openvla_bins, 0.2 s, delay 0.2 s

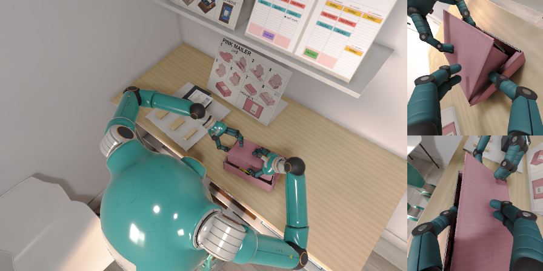R 213 114 1190, -46 1 89, 41 -88 23, 60, tips 0 -39 146, 12 34 147, -12 42 146. L 140 49 1247, 72 65 26, -67 53 52, 49, tips 0 33 144, 12 -33 147, -12 -33 147. Base. Camera 1190, -9 -54 -84

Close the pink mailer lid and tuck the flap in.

128 128 128 128 127 129 85 128 128 128 128 128 127 128 128 128 128 128 128 128 128 128 138 128 127 129 128 128 128 128 128 128 128 128 128
